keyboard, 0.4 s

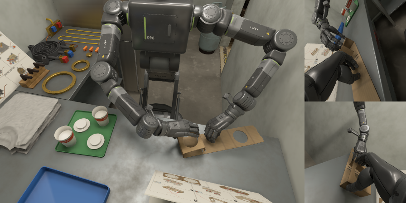R 146 694 397, 40 91 8, 90 -41 18, 83, tips 15 -2 124, 21 95 125, 4 96 125, -13 96 122, -27 96 106. L 288 744 405, -1 93 -36, 98 8 18, 15, tips 15 -32 124, 21 -62 125, 4 -62 125, -12 -63 122, -28 -65 109. Base. Camera 763, 0 76 65, 100 0 0

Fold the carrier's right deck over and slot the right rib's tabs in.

R> a6 r3 s2 i1 l5 middle 0 0 1 L> z4
